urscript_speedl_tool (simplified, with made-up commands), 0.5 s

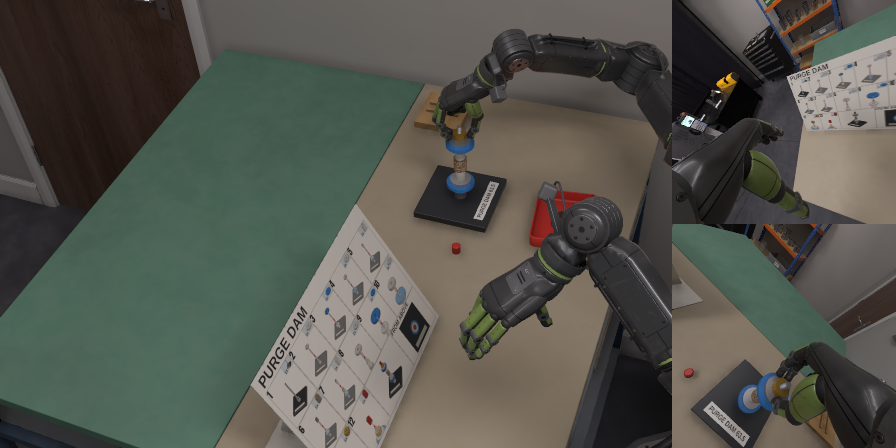R 120 1264 1508, 1 100 0, -98 1 21, 29, tips 13 24 124, 24 68 125, 6 68 125, -10 41 58, -22 41 52. L 132 1094 861, 0 100 0, 98 0 21, 96, tips 15 12 123, 21 -106 124, 4 -106 125, -13 -107 122, -28 -104 102. Base. Camera 1459, -7 70 71, 99 10 0

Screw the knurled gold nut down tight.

right: speedl(in_tool([0.001, 0.000, 0.002, -0.01, -0.01, -1.94]), a=5)
right: rq_move(175)
right: set_thumb([0.002, 0.001, 0.002])
right: set_index([0.000, 0.003, 0.002])
right: set_middle([0.002, -0.001, 0.000])
right: set_ring([-0.001, 0.001, 0.009])
right: set_little([-0.001, -0.001, 0.008])
left: speedl(in_tool([0.000, -0.001, 0.001, 0.00, 0.00, 0.00]), a=5)
left: rq_move(0)
left: set_thumb([0.000, 0.000, 0.000])
left: set_index([0.000, 0.000, 0.000])
left: set_middle([0.000, 0.000, 0.000])
left: set_ring([0.000, 0.000, 0.000])
left: set_little([0.000, 0.000, 0.000])
set_base([0.000, 0.000, 0.000])
